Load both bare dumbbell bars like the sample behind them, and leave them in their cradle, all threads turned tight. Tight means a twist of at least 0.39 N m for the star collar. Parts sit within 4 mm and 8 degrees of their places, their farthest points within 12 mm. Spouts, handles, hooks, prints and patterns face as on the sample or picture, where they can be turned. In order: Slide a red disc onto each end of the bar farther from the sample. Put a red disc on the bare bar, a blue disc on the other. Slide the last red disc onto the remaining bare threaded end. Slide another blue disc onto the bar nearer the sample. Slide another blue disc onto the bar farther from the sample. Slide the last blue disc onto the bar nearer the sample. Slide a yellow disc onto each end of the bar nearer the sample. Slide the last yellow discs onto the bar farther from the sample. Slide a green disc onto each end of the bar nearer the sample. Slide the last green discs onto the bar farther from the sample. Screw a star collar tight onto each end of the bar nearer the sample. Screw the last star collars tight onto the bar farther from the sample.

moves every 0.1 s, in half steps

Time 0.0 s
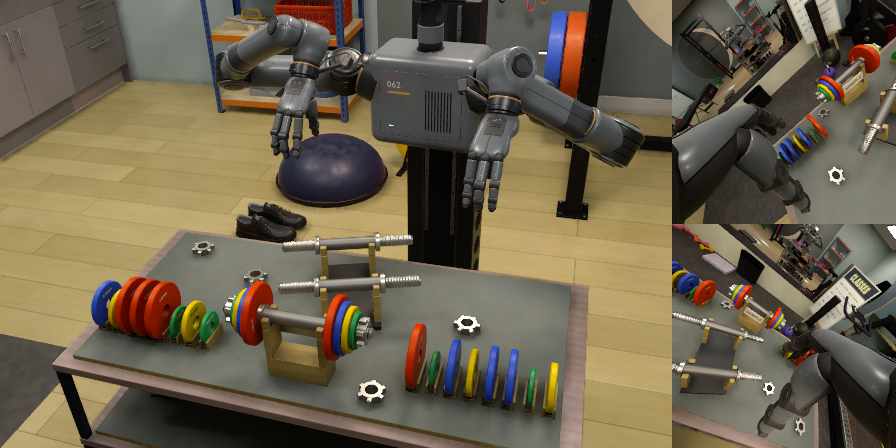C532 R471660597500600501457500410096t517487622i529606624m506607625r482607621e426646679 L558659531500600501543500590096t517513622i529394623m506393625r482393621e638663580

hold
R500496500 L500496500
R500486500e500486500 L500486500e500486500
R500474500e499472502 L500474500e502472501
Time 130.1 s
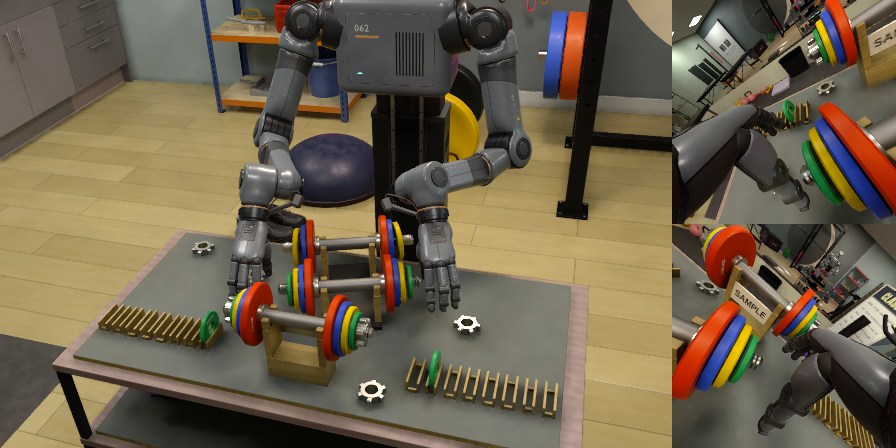C532 R443717541499600493476493403096t517489622i529605624m506605625r482605621e449682657 L536716528501600493493507600096t516511622i529396624m506395625r482395621e593686624

R405510479500524500500 L536506409500520500500
R408512472500526500500 L525506407499520502500e512468440
R414516468500526500500 L506508404499520502500
R425522467500520500500 L489508404499520502500
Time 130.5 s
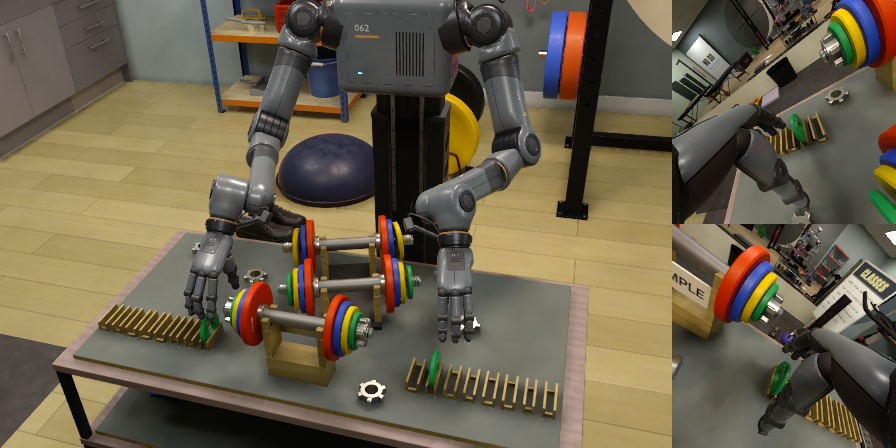C532 R423721535498600494459493409096t517489622i529605624m506605625r482605621e447677650 L540718507499600494509506599096t516511622i529396624m506395625r482395621e594679611

R448538474499512502500 L474512411497518501500
R470546482499506502500 L468522426497516501500
R489540489 L475536448
R498524493 L484542468500504500500
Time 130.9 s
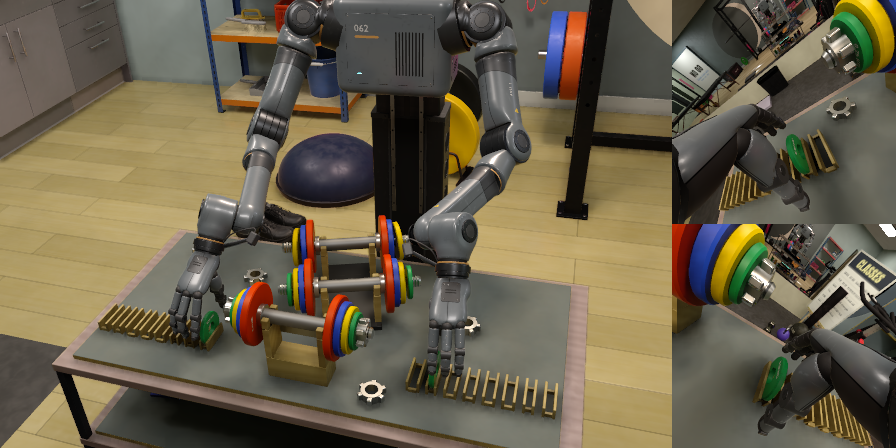C532 R417729531498600494455494411096t517489622i529605624m506605625r482605621e447674644 L534724493498600494518506598096t516511622i529395624m506395625r482395621e585672599

R501510498 L493538485
L496526494
L498514499
R500500500 L499504502
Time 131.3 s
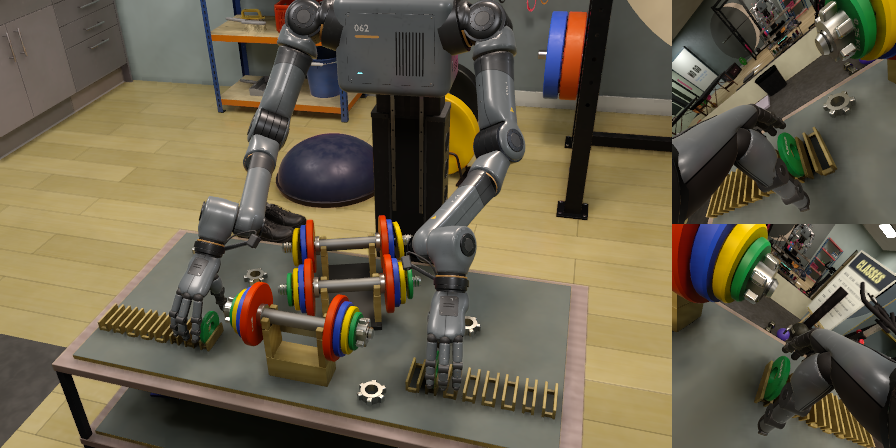C532 R417730531497600494455493411096t517489622i529605624m506605625r482605621e448674643 L534729491498600494518506598096t516511622i529395624m506395625r482395621e581670597

hold
hold
R502506501t500502501i500499501m500496500r500496500 L500506500t500496501i499508501m500504500r500504500
R503512499t500508501i499493501m500491500r501491500 L498512499t500491501i499513501m500509500r501510500
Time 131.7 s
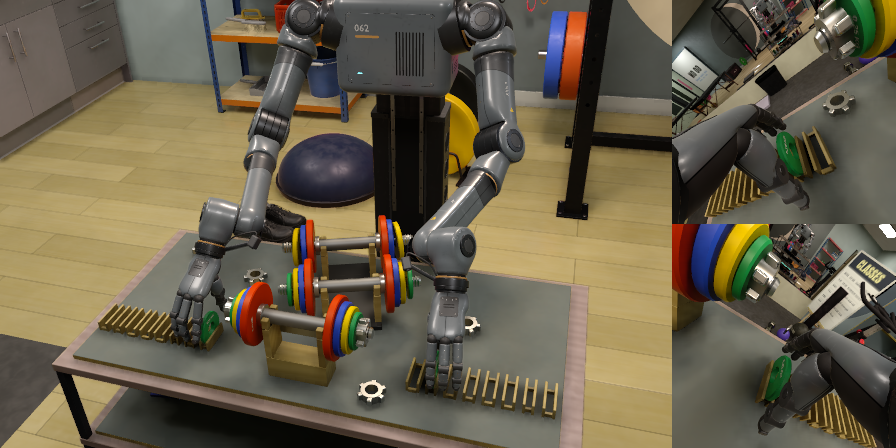C532 R418731531497600494455493411096t517490623i529604624m506603625r482602621e448674643 L534730491498600494518507598093t517509623i528401625m506397625r482397621e581670597

R501514498t500511501i499491501m500489500r501489500 L498514499t500491501i499513501m500511500r501511500
R501512498t500512501i499490500m500489500r501489500 L498512499t500489500i499511500m500511500r501511500
R500510500t500495499i499493499m500489500r501489500 Lt500489500i500499500m500512500r501511500
Rt500484495i499493499m500488500r501489500 Lt500489500m500512500r501511500
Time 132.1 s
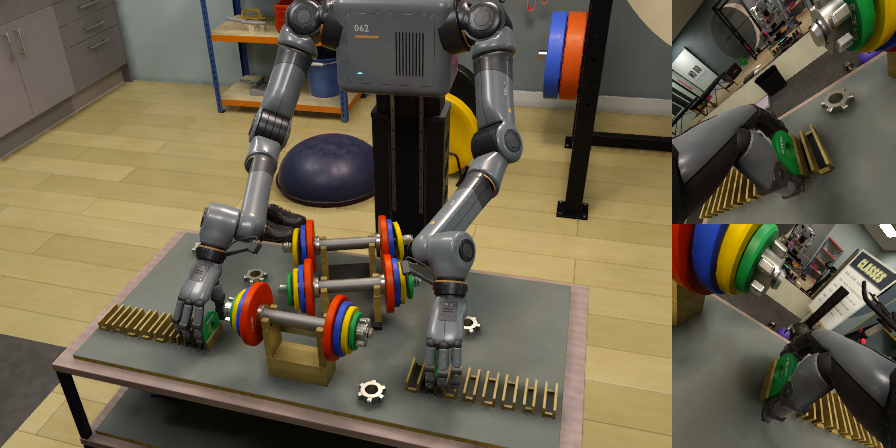C532 R418733531497600494455493411077t517496624i528591625m506588625r484587621e449673642 L533732491498600494518507598068t517495624i528408625m506412625r484412621e579670597

Rt500489498i500504500m500490500r501491500 L501502503t501500500i500501500m500499500r500505500
Rt500502501m500500499r500495500 Lt501491500i499510500m500500499r500503500
Rt500509502 Lt501476497i499519499m500504499
Rt500509501 Lt502461492i498526498m500512498
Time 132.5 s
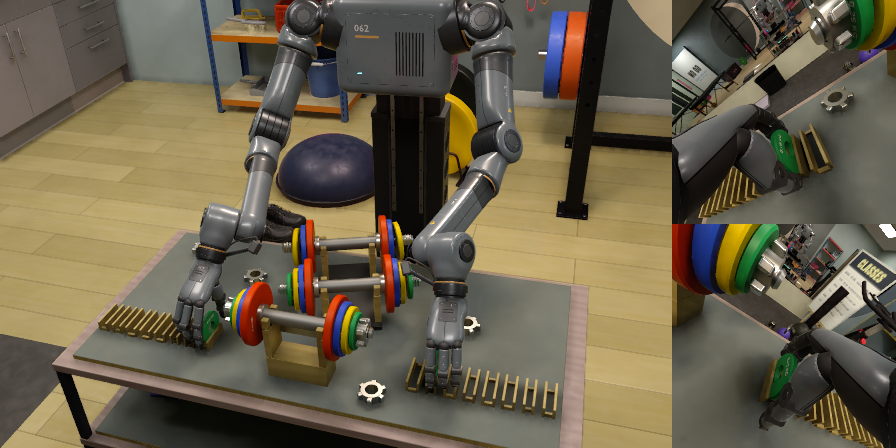C532 R418733531497600494455493411081t517495624i528596625m506588624r484581621e449673642 L533732491498600494518506598060t516490624i528410625m506417624r484417621e579670597

Rt500510500i500502499 Lt503460491i498527498r500501500
Rt500511500 Lt505459490i497532496m500509499r500503500
Rt500511500i500501500 Lt505463490r500505500
Rt500511500 Lt505468493i498529497m500502500
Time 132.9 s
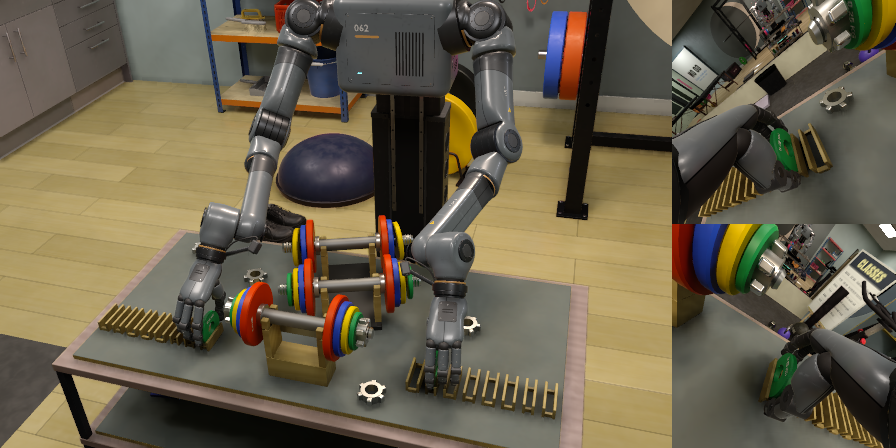C532 R418733531497600494455493411069t517507624i528598625m506588624r484581621e449673642 L533732491498600494518506598052t515486624i528408625m506428623r485421621e579670597

Rt500503500i500494501m500498500r499505500 Lt504475495i498526498m500498500r500503500
Rt500502500 Lt504481497i498523499m500496501
Rt500505500i499492500m500495500r500502500 Lt503487498i498519499m500495501
Rt500507500i500494500m500495500 Lt503490499i498517500m500495501
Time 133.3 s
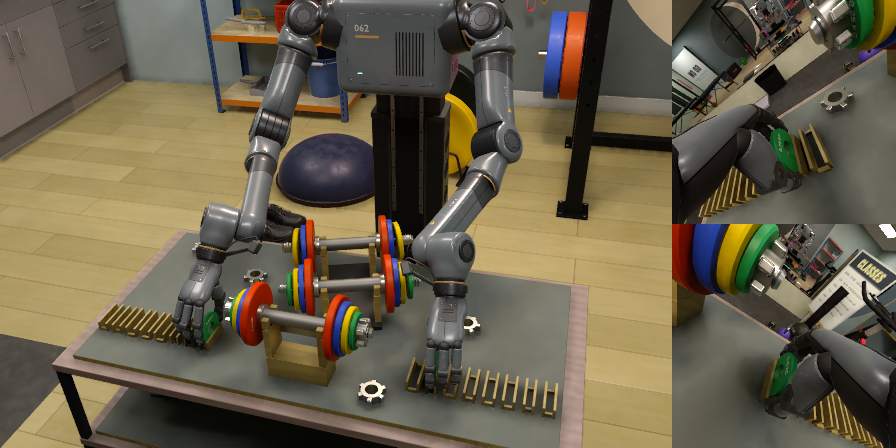C532 R418733531497600493455493411063t517510624i528592625m506586624r484585621e449673642 L534732491498600494518506598057t517489623i528409624m506423624r485422621e579670597

Rt500508500i500494500m500494500r500498500
Rt501510499i500493500r500498500 Lt502483498i498518499m500499500
Rt501512499i499492500m500496500r500498500 Lt503473496i498522498m500503499
Rt502513499i499490500m500496500r500497500 Lt503468494i498525498m500505499
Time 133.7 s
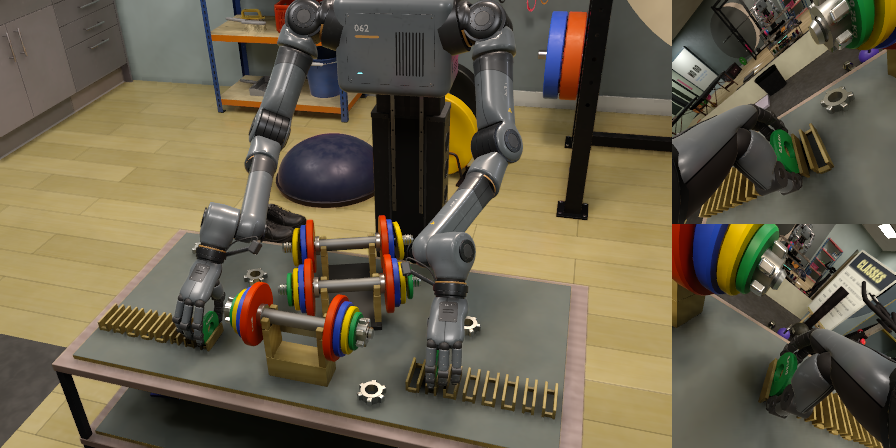C532 R418733531497600493455493411060t516511624i528592625m506583624r484582621e449673642 L534732491498600494518506598057t517490623i528410624m506423623r485422621e579670597

Rt502514499i499488500m500495500
Rt502515498i499487500 Lt504471495i498524498
Rt502517498i499486500m500495499r500498500 Lt504474496i498523498m500499500
Lt504477497i498521499m500498501
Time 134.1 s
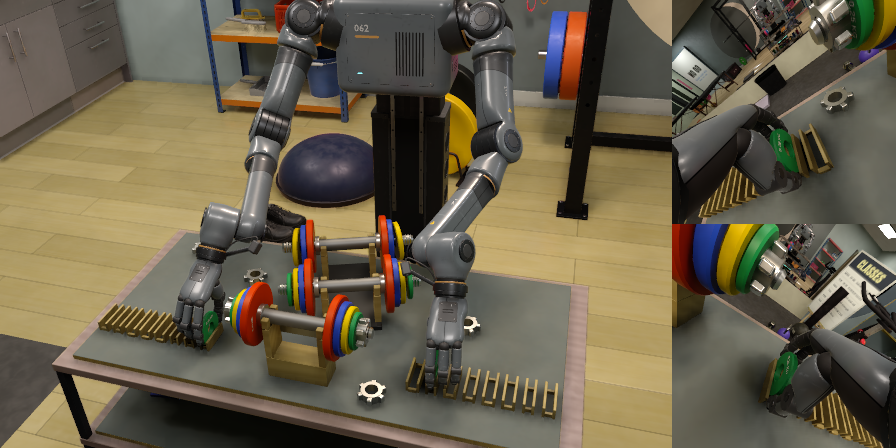C532 R418733531497600493455493411057t516512623i528592624m506579624r484580621e449673642 L533732491498600494518506598055t516489623i528409624m506425623r485422621e579670597

Rt502518498i499484500 Lt503480498i498520499
Rt502520497i499483500m500498500 Lt503482498i498519499m500498500
R500498500t503521497i499482500 Lt503482498
Rt503522497i498481500 Li498519499m500499500
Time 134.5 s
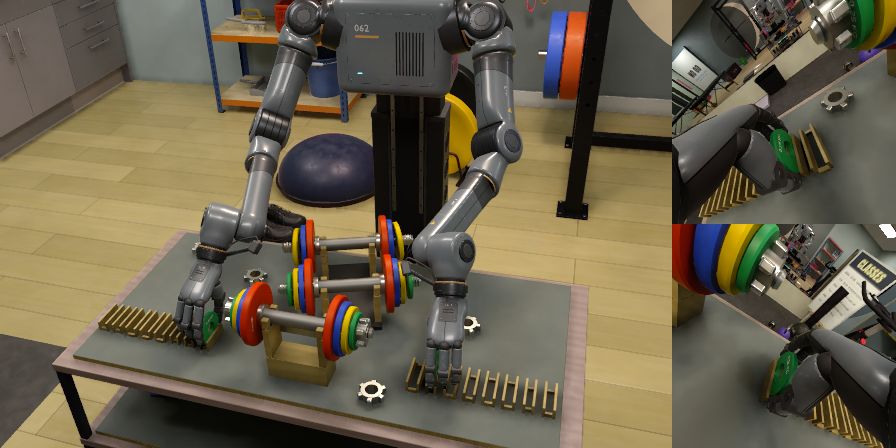C532 R418733531497600494455493411056t516513623i528592624m506578623r485579621e449673642 L534732491498600494518506598057t517489623i528410624m506423623r485422621e579670597

R500492500t503522497 L500490500t503478497i498521499
R500482500t503524496i498480499m500498500 L500480500t503477497i498522499m500501500
R500462500m500496499 L499462502t503476497
R501444503 L500442504
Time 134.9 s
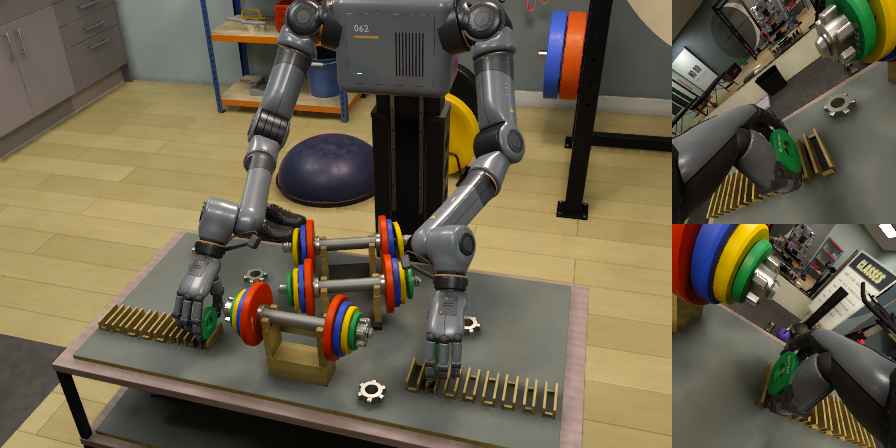C532 R418728530497600494455493411053t516514623i528593624m506574623r485579621e448673643 L533727491498600494518506598056t516489623i528409624m506423623r485422621e581670597

R513438522498496499500t504524496m500497500 L507430522500498500500
R527446549498490499500t504521497i498481500m500499501e480524559 L517432545503494499500t504477497
R541466573500486500500t504518498i498482501m500501501e483532579 L527440570507492498500e555526536
R550484587500482500500t504515498i498484500m500502500 L533448587509490499500e556528545
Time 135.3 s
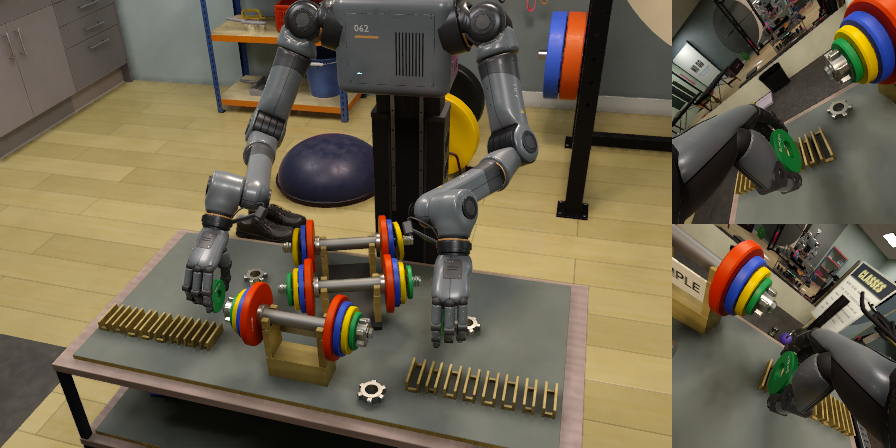C532 R424719542498600493462492408053t516514624i528594624m506574624r485579621e445678654 L538713502499600497514504599056t517489624i528409624m506423623r485422621e590674602

R555496593500480500500t503512498i498485500m500502500 L532460597511488500500e549530553
R556496594500480500500t503512499m500502500 L528470602511488498500
R556498596503480499500t502513499 L520484606511488498500
R556498596503482499500t502516498i498484500 L510496609511488498500
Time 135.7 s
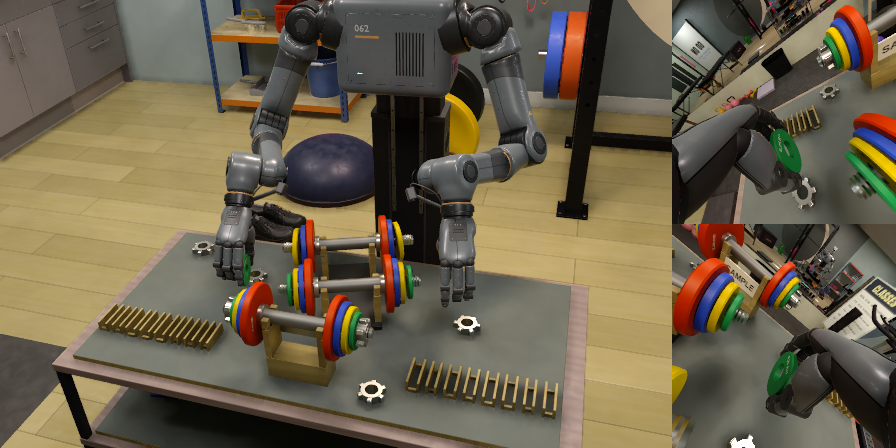C532 R436718562499600493476493403055t517512624i528592624m506576624r485579621e445684675 L543708525499600504505496600056t517489624i528409624m506423623r485422621e599680614

R553498591500482500500t502519498m500499500 L501506610511488498500
R552496584500482500500t502520497i498483500 L495514609511488498500
R545498562501486498500t503522497i498481500m500497500r500498500 L493518609511488498500
R537500533t503521497 L491520608510490497500e510516564
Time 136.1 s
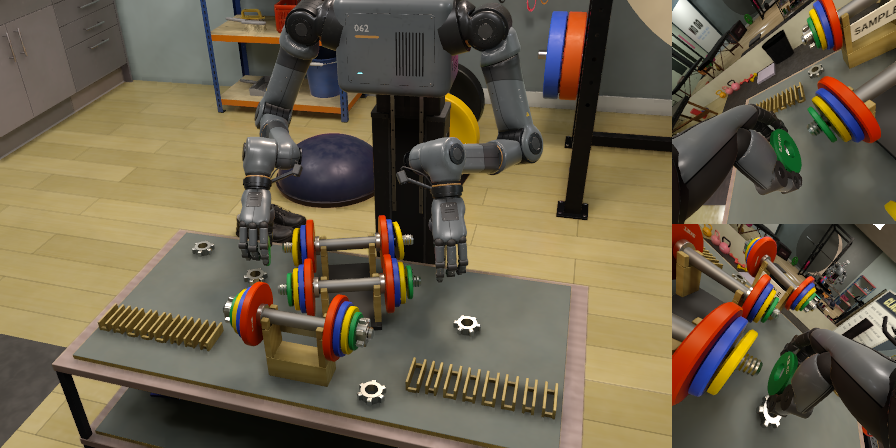C532 R447718578500600492487492401054t517513623i528592624m506574624r485578621e446684693 L542711549500599511496489599056t517489624i528409624m506423623r485422621e601686629

R521500512 L491522608510490497500e510512564
Rt503518498i498483500 L491522608511488498500e505512566
Rt503517498m500501500 L490520605511488500500e501510565
R499498502500498500500t503516498i498484500 L489518598511490500500e501506560
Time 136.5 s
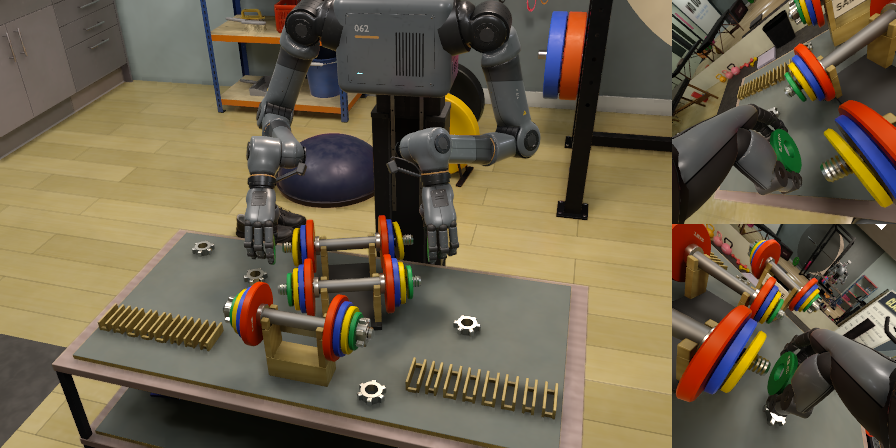C532 R448718579500600493487493401054t517513624i528592624m506573624r485577621e447685694 L540715572500598518487483598056t517489624i528409624m506423623r485422621e603688643

Rt503515498 L485514573509492499500
L482508542
Rt502515498 L487504518
Rt502516498
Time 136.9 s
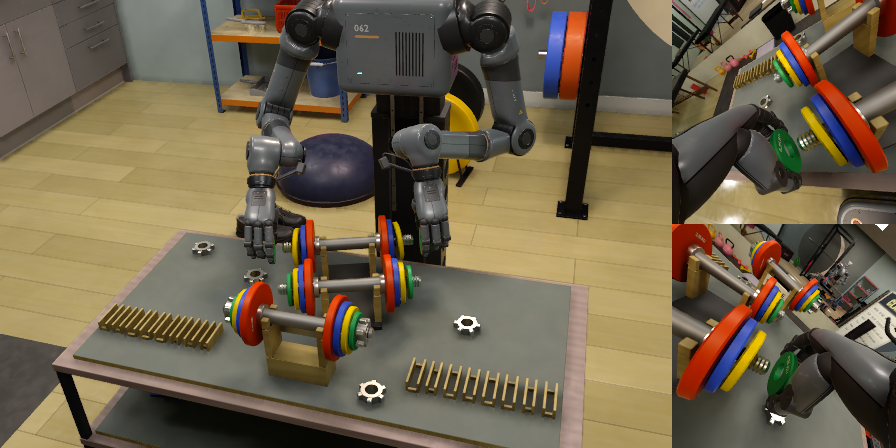C532 R448718579500600493488493401054t517513623i528592624m506574624r485577621e447684694 L537717580500598520484480597056t517489624i528409624m506423623r485422621e602689649

hold
hold
R509498504 L489498500501500498500
R519500507 L478498500500498496500
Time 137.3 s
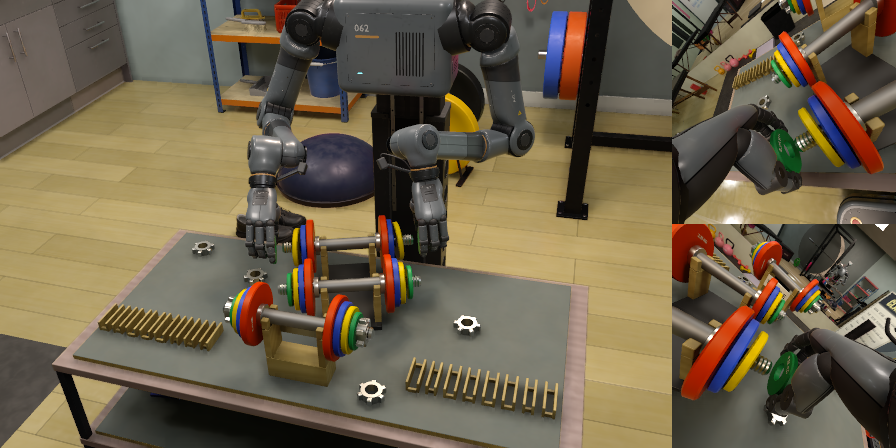C532 R450718579500600493488493401054t517513623i528592624m506574624r485577621e447684695 L536717580501598521484480597056t517489624i528409624m506423623r485422621e601689649

R524500505 L476498502
R525500503 L476498502500500500500
R529498502 L472498500
R533498502 L468498501
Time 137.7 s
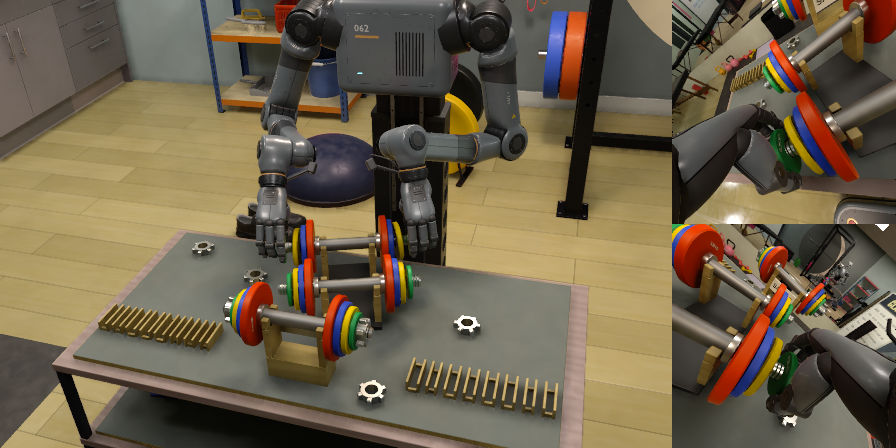C532 R455718580500600493488493401054t517513623i528592624m506574624r485577621e450686695 L530717580501598521484480597056t517489624i528409624m506423623r485422621e596690646

R532498501 L468498501
R527498502 L472498500
R515498501 L485500501
R506498500
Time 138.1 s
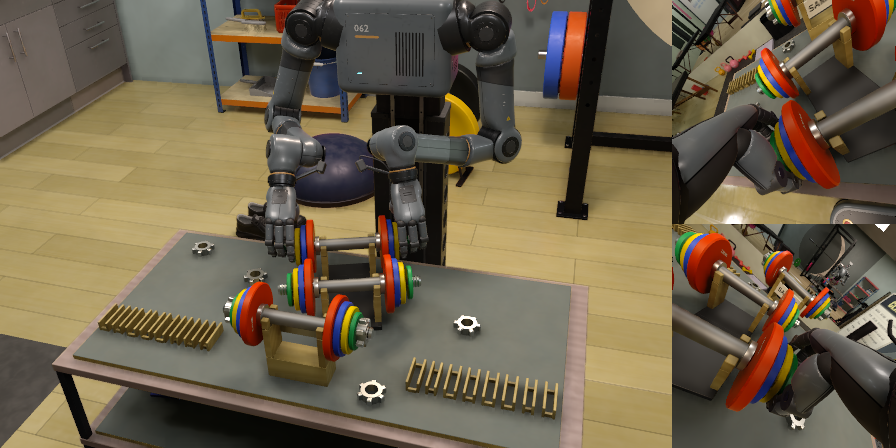C532 R460718580500600493488493401054t517513623i528592624m506574624r485577621e452687695 L525717580501598521484480597056t516489624i528409624m506423623r485422621e591691644

Lt505478497i497522499
hold
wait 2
R502500501t502513499i499487501m500499500 L500500500t503483498i498517500
Rt500504500i500496501 L498500499t501494500i499506500
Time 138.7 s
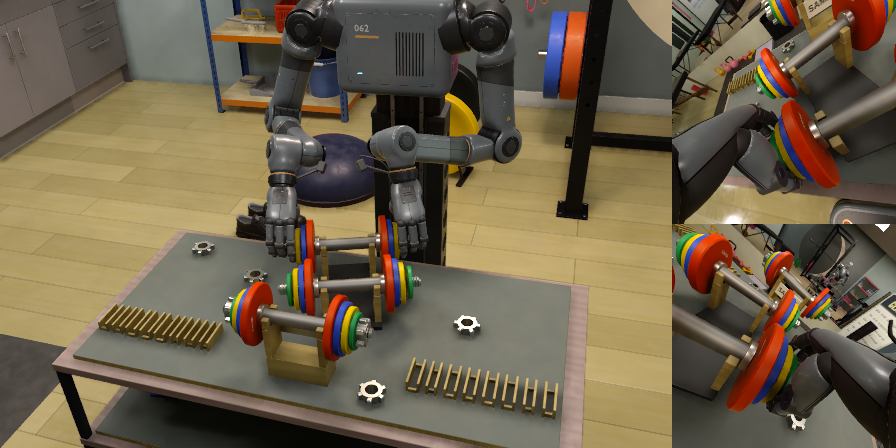C532 R460719580500600493488493401054t517513623i528593624m506574624r485577621e452687695 L525717580501598521484480597056t517489624i528409624m506423623r485422621e592691644

R502500501t500499500i500501500m500501500r500501500 Lt500501500i500499500m500499500r500499500
Rt500499500i500501500m500502500r500502500 Lt500501500i500499500m500498500r500498500
Rt500498500i500501500m500503500r500503500 Lt501502500i500498500m500497500r500497500
Rt501498500i500502500m500503500r500503500 Lt501502500i500498500m500497500r500497500
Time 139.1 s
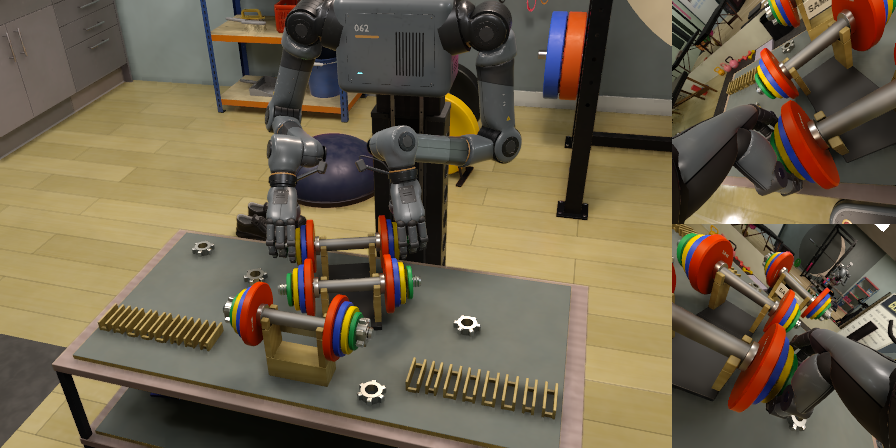C532 R461719580500600493488493401059t516510624i528595624m506576624r485580621e453687695 L525717580501598521484480597061t516492624i528407624m506421623r484420621e591691644

Rt501493500i500505500m500507500r499507500 Lt501507500i500495500m500493500r499493500
Rt500488500i501506501m500517501r499515500 Lt501513500i501491500m500485501r499485500
Rt500482500i501511498m500521501r498518500 Lt501519499i501491500m500481501r499484500
Rt500486499i501507498 Li501494499r499487500
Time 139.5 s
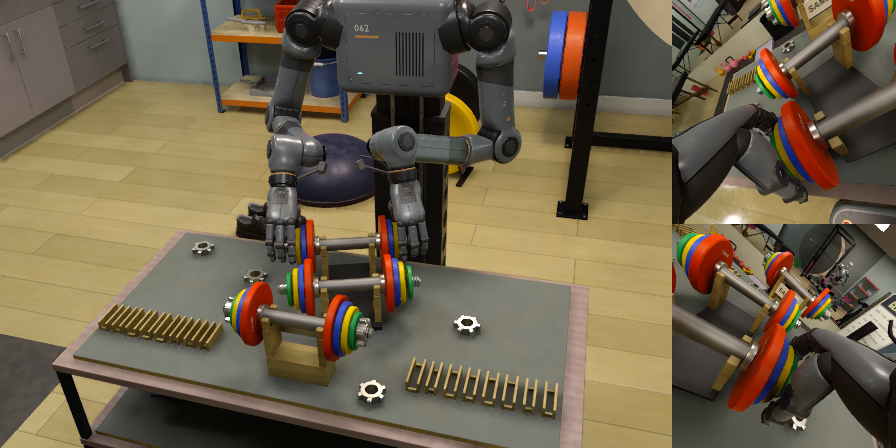C532 R461719580500600493488493401090t517494624i529605624m506596625r483597622e453687695 L525717580501598521484480597092t517508623i529396624m506403625r483404622e591691644

Rt500495499i500503499 Lt500504500i500499500
R496498500i500498501r500502499 L506498500t500497501i500501501
R483494500i500496502m500501500 L515492499i500503501
R468498501500498504500t500500501i500496502 L525480490499504502500i500504501
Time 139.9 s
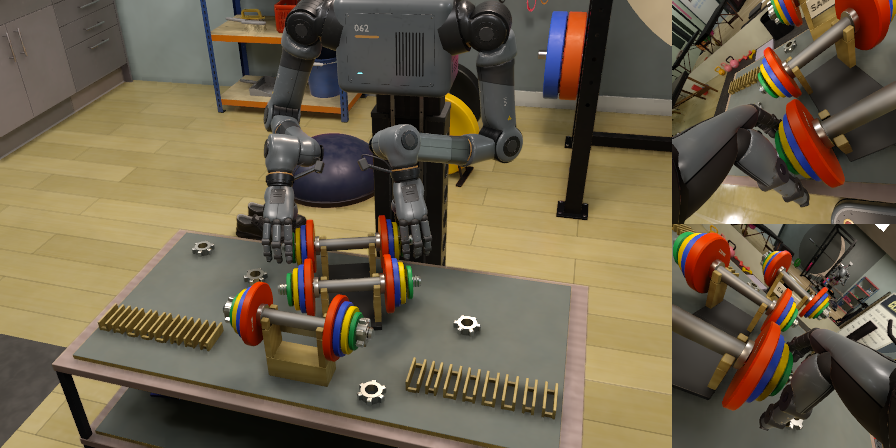C532 R458718580500600493488493401093t517493623i529604624m506600625r483600621e452686695 L527716580501598521484480597091t517507624i529399625m506400624r483400622e592691644

R448508502503490514500i500496501 L529464475498514506500i500502500
R435520501504482523500 L529450457497524507500e530492471
R428528503502478529500i500499500 L527440440496530509500e529490457
R435528503503480527500i500503499 L524442426496534511500
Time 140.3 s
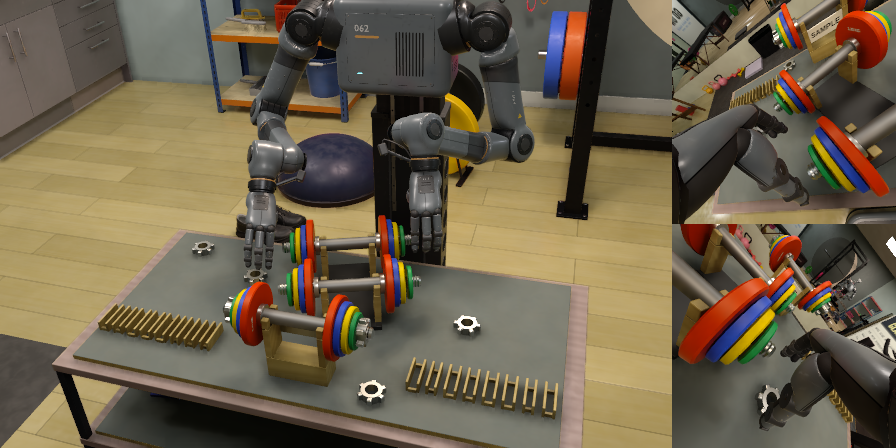C532 R443723580483598494503494400089t517493623i528596626m506600625r483600621e443682696 L533704569498598518504482598088t517507624i528404627m506400624r483400622e598689639

R454520502504486518500 L517458415495538513500
R474510501500492511500 L509478409495540513500
L500498404495538513500
L494512402495536513500
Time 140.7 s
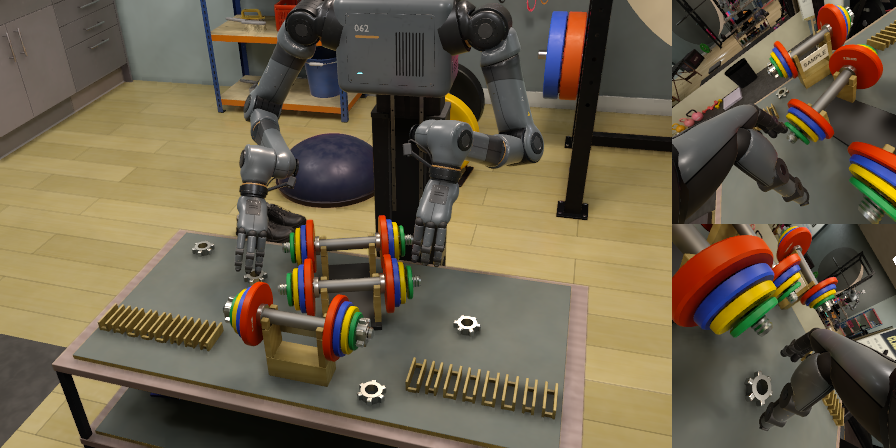C532 R438725581477597493509495400090t517493623i528597626m506600625r483600621e439680696 L534701549494598516534487593088t517507624i528404627m506400624r483400622e601685627

R500500500 L490522402495536513500
L488526401495534513500
L487528403495534513500
L489528404495534513500
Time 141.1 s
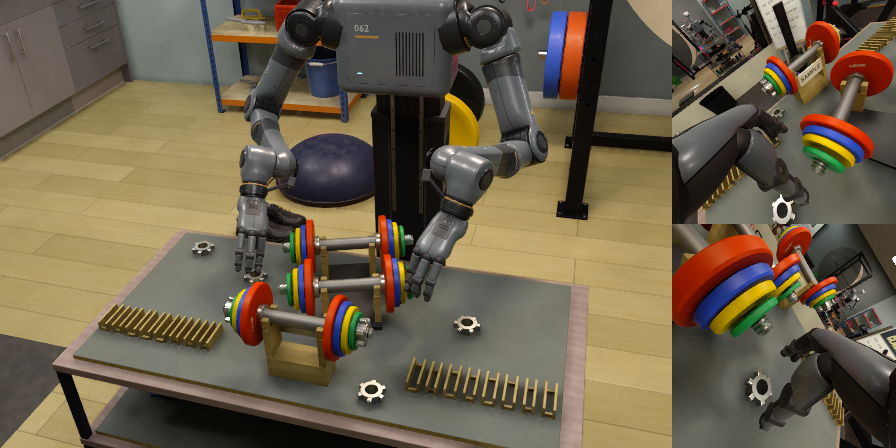C532 R438725581477597493508495400090t517493623i528597626m506600625r483600621e439680696 L532706527489598516559494580088t517507624i528404627m506400624r483400622e599680613

L489528404495532513500
L488528408495532513500
L488526412496530511500
L491522426496526509500
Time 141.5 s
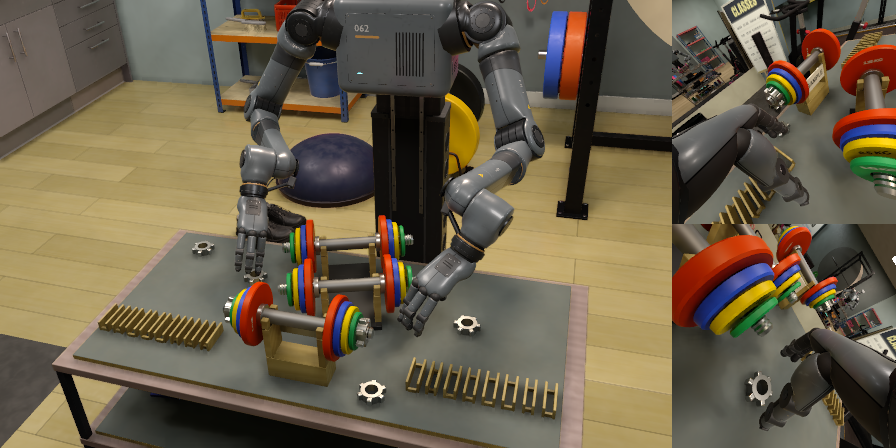C532 R438725581477597493508495400090t517493623i528597626m506600625r483600621e439680696 L529711507483597517577502564088t517507624i528404627m506400624r483400622e592669597

L493516450497518507500
L497510475497508503500
L499504491
hold
